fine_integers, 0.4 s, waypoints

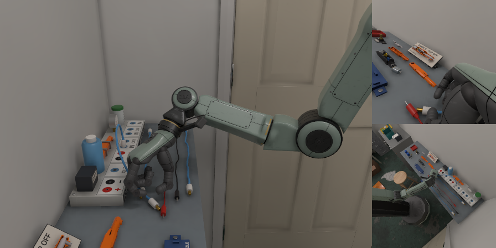R 519 298 28, -26 28 -93, 50 86 12, 11, tips 23 35 129, 23 78 131, 8 52 90, -13 48 80. Base. Camera 106 768 467, 51 -77 -37, -84 -55 0
51943,29795,2801,-6918,-27115,-2977,1086,2253,3498,12899,2342,7787,13069,792,5200,8990,-1346,4818,7984,0,0,0

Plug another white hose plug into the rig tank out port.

51845,29894,1599,-5618,-27081,-2865,1090,2261,3481,12903,2333,7801,13083,791,5202,9002,-1347,4818,7994,3,0,-3
